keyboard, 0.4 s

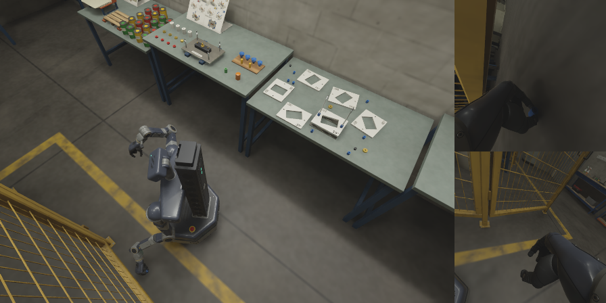R -667 1504 925, 3 98 -17, -99 0 -16, 19, tips 15 23 125, 15 71 125, 7 44 74, -10 40 66, -21 39 60. L -639 2085 214, 47 87 -18, 37 0 93, 5, tips 15 -31 124, 16 -58 126, 6 -44 67, -10 -41 60, -21 -40 54. Base. Camera 2105, 0 84 54, 100 0 0

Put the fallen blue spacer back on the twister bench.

L> d8 r28 w9 x5 thumb 0 2 1 index 0 -1 1
